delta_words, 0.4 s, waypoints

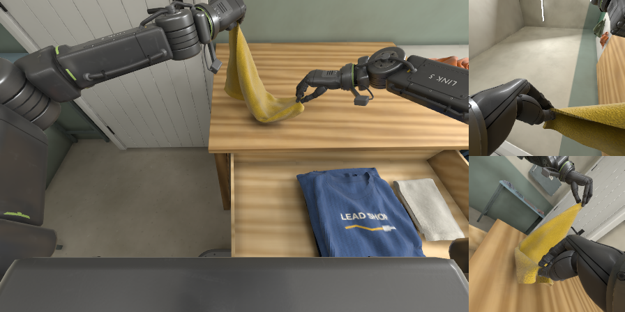R 204 375 446, -32 93 15, -85 -35 38, 0, tips 12 32 105, 19 44 106, 3 43 106, -11 38 102, -23 40 92. L 8 204 540, 18 52 83, -74 63 -24, 0, tips 12 -33 105, 17 -43 106, 4 -41 106, -11 -38 102, -23 -40 92. Base. Head 0 57. Camera 635, 0 84 54, 100 0 0

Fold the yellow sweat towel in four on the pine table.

R right 6 up 59 near 15 tipaway 3 cw 1 tipleft 8t502516494i499492497m501494497r500500500l500500500 L left 62 near 41 tipnear 6 cw 6 tipright 10t501485495i500510496m500504498r500500500l500499500
